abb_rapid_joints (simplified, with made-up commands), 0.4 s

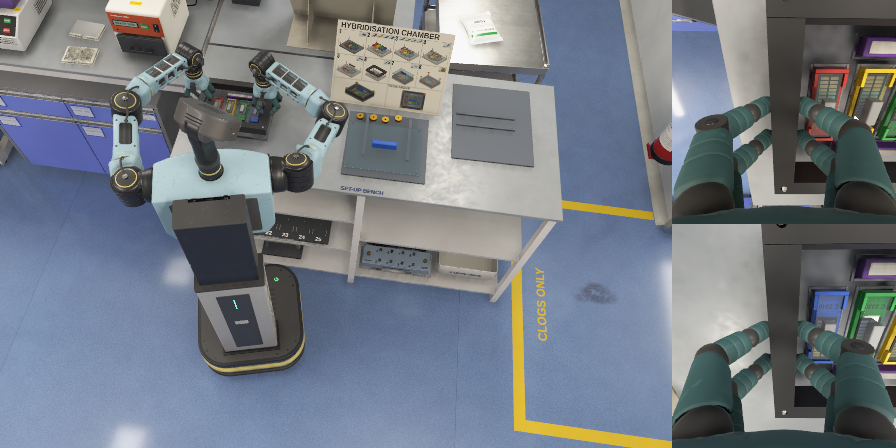R joints 73 34 -69 87 -106 100 153, 529 -162 65, 0 -1 -100, 26 97 -1, 18, tips 19 -17 130, 19 17 130, -19 17 130, -19 -17 131. L joints 94 11 -102 54 -80 83 -63, 592 76 64, 0 -1 -100, -26 -97 1, 18, tips 19 17 131, 19 -16 131, -19 -16 131, -19 18 131. Torso joints 663. Base. Camera -847 -199 1660, 48 -8 -88, -12 -99 3
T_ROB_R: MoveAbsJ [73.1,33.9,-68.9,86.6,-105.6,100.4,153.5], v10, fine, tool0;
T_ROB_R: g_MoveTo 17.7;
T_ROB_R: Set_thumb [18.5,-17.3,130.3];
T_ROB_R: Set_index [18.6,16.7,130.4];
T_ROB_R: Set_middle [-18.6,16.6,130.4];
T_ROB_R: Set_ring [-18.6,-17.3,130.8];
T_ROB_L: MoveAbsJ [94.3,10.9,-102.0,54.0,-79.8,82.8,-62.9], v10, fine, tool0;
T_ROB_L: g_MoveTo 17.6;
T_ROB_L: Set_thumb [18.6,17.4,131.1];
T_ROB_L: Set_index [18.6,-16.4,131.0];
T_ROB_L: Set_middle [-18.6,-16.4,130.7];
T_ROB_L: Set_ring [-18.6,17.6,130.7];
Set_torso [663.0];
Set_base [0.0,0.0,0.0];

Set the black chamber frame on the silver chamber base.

T_ROB_R: MoveAbsJ [72.1,34.0,-69.4,86.6,-106.4,99.3,153.4], v30, fine, tool0;
T_ROB_R: g_MoveTo 2.9;
T_ROB_R: Set_thumb [18.5,0.6,122.6];
T_ROB_R: Set_index [18.6,-10.3,116.5];
T_ROB_R: Set_middle [-18.6,-9.8,116.7];
T_ROB_R: Set_ring [-18.6,9.5,116.9];
T_ROB_L: MoveAbsJ [93.3,11.0,-102.3,54.1,-80.2,81.7,-62.8], v30, fine, tool0;
T_ROB_L: g_MoveTo 2.9;
T_ROB_L: Set_thumb [18.6,-1.6,123.7];
T_ROB_L: Set_index [18.6,12.6,115.0];
T_ROB_L: Set_middle [-18.6,10.8,116.2];
T_ROB_L: Set_ring [-18.6,-9.6,116.9];
